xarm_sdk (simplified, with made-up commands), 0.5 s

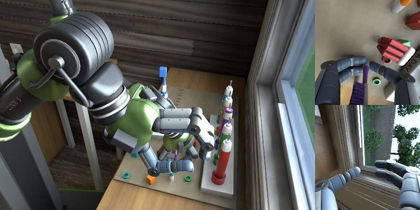R 501 -300 341, 89 -15 -43, 43 -3 90, 29, tips 0 -24 129, 12 23 131, -12 23 131. L 485 -39 14, 0 0 -100, 99 13 0, 5, tips 0 11 130, 12 -11 130, -12 -11 131. Base. Camera 446 -545 623, -4 80 -60, 100 5 1
right.set_servo_cartesian([501.4, -299.5, 341.1, 115.2, 2.2, 81.3])
right.set_gripper_position(198)
right.move_thumb(0.0, -23.7, 129.4)
right.move_index(11.5, 22.9, 130.8)
right.move_middle(-11.5, 22.9, 130.8)
left.set_servo_cartesian([484.6, -38.8, 14.0, -179.8, -0.3, 97.5])
left.set_gripper_position(33)
left.move_thumb(0.0, 11.2, 129.7)
left.move_index(11.5, -11.0, 130.4)
left.move_middle(-11.5, -10.7, 131.0)
base.move(0.0, 0.0, 0.0)

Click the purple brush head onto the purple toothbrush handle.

right.set_servo_cartesian([501.2, -299.3, 341.2, 115.2, 2.2, 81.3])
right.set_gripper_position(200)
right.move_thumb(0.0, -23.6, 129.6)
right.move_index(11.5, 22.7, 131.1)
right.move_middle(-11.5, 22.7, 131.1)
left.set_gripper_position(0)
left.move_thumb(0.0, 2.1, 123.7)
left.move_index(11.5, -5.8, 127.7)
left.move_middle(-11.5, -4.3, 127.4)
base.move(0.1, 0.0, 0.0)
